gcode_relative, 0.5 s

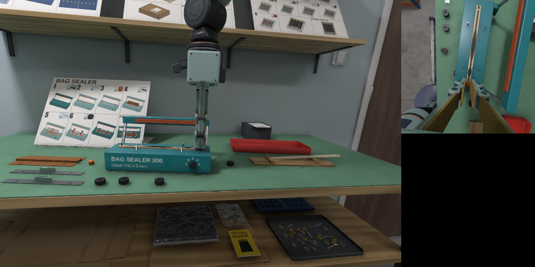R 464 -437 90, 0 0 -100, -13 -99 0, 14. Base. Camera 540 101 237, -14 -96 -23, -99 13 4

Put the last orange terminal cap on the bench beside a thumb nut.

G91 G1 X-2.4 Y0.9 Z22.4 A0.0 B0.0 C0.0 S8.0
